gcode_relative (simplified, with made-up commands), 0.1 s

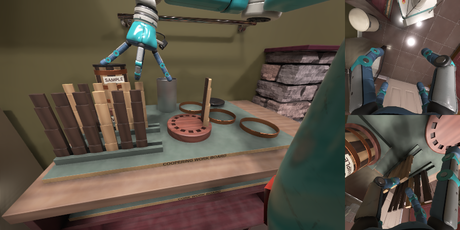R 468 -260 210, 14 22 -97, -82 58 1, 21, tips 0 -17 123, 96 0 109, 0 17 123, -93 0 111. L 314 359 282, 1 -1 -100, -89 -46 0, 102, tips 0 58 123, 58 0 123, 0 -58 123, -58 0 123. Base. Head -46 26. Camera 140 -66 255, 62 -65 -43, -72 -69 0

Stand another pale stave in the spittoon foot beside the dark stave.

T1 G91 G1 X-0.3 Y0.1 Z-1.6 A0.0 B0.0 C-0.3 S20.9
T1 M100 (ring) -1.0 0.0 -0.9
T2 G91 G1 X0.0 Y0.0 Z0.0 A0.0 B0.0 C0.0 S102.3
